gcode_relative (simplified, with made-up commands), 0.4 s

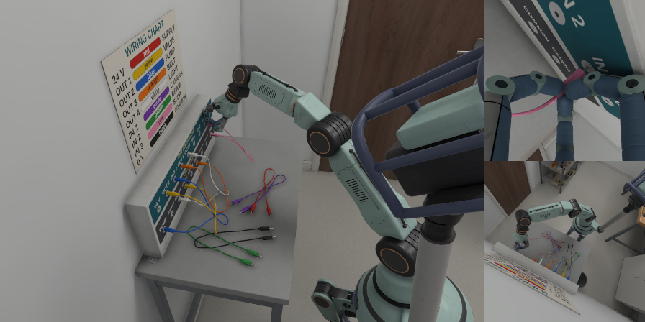R 691 -183 163, 51 12 -85, 61 -75 26, 5, tips 0 -10 134, 9 5 128, -9 6 134. Base. Camera 131 664 829, 35 -68 -64, -89 -45 -2

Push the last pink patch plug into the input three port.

G91 G1 X11.8 Y2.8 Z1.3 A2.0 B-8.9 C-0.1 S0.0
